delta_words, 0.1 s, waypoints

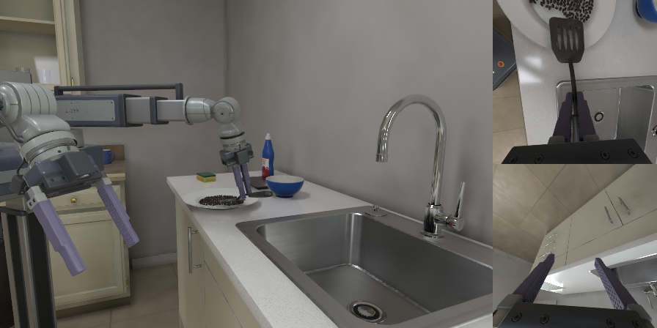R -191 180 394, 53 82 -23, 40 0 92, 80. L -1 213 845, 21 96 18, 86 -27 43, 9. Camera 308, 0 15 99, 100 0 0

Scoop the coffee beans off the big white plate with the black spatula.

R right 1 tipaway 0 L left 19 down 1 away 39 tipnear 7 tipright 2 close 9
